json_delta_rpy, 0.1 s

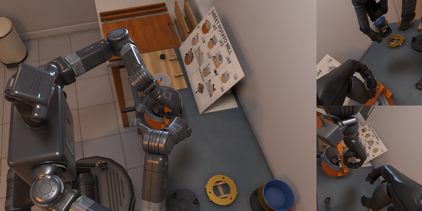R 455 -103 262, 7 5 -100, 73 68 9, 41, tips 15 19 124, 24 75 125, 7 75 125, -10 40 66, -22 39 59. L 469 26 187, 3 -1 -100, -93 37 -3, 22, tips 15 -26 124, 24 -63 125, 6 -63 125, -10 -43 56, -22 -42 50. Base. Camera 306 -509 1182, 11 50 -86, 98 -20 1

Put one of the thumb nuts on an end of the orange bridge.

{"left": {"position": {"x": -0.2, "y": 0.0, "z": -1.6}, "rotation": {"roll": -0.2, "pitch": 0.0, "yaw": -0.2}, "grip": 0.07}}
